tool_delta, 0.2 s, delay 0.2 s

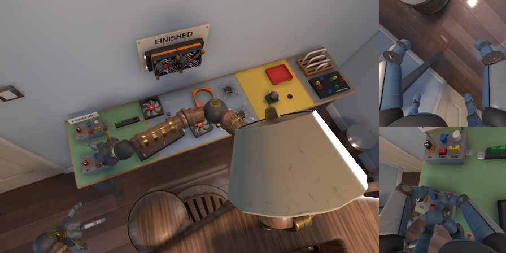R -360 1104 319, -54 82 19, 77 57 -27, 0, tips 0 -45 179, 11 -1 178, 0 -26 113, -11 4 179. L -478 1315 -18, 12 97 21, 28 17 -94, 195, tips 0 110 179, 110 0 179, 0 -110 179, -110 0 179. Base. Camera 2048, 6 92 39, 100 -7 0

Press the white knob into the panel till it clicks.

R501499491500500500532t500506500i528502501m500562565r473496500 L500500501 B500500500
